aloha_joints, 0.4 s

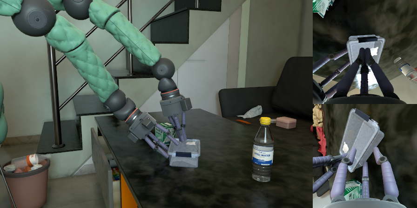R joints -29 90 25 39 -105 45 -25, 672 167 500, 75 -14 -65, -47 -80 -37, 48. L joints 9 63 28 42 -28 31 -59, 718 200 525, 27 -5 -96, 91 35 24, 2. Torso joints 41. Camera 614 -655 807, 2 98 -19, 100 -2 0
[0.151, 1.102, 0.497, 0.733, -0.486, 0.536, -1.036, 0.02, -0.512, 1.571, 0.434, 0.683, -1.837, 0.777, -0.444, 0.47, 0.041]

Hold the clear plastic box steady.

[0.161, 1.105, 0.478, 0.731, -0.466, 0.549, -1.067, 0.00, -0.491, 1.606, 0.411, 0.690, -1.774, 0.728, -0.503, 0.27, 0.040]
